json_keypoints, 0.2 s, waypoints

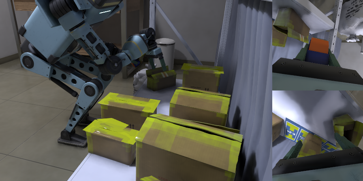R 514 80 482, 34 4 -94, -63 75 -20, 110. L 320 286 451, 79 39 -47, -45 89 0, 58. Base. Camera 668 -1211 899, -20 89 -40, 98 22 0
{"right": {"points": [472.9, 75.3, 595.0, 555.2, 31.2, 495.6, 472.9, 128.2, 469.3]}, "left": {"points": [225.7, 238.6, 507.8, 303.1, 320.7, 451.4, 337.6, 251.3, 451.2]}, "base": [0.0, 0.0, 0.000]}

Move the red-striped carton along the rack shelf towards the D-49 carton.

{"right": {"points": [473.0, 74.7, 595.0, 555.3, 30.7, 495.4, 473.1, 128.0, 469.3]}, "left": {"points": [226.0, 238.4, 508.3, 305.6, 316.3, 452.1, 336.0, 255.4, 451.9]}, "base": [0.0, 2.2, 0.002]}
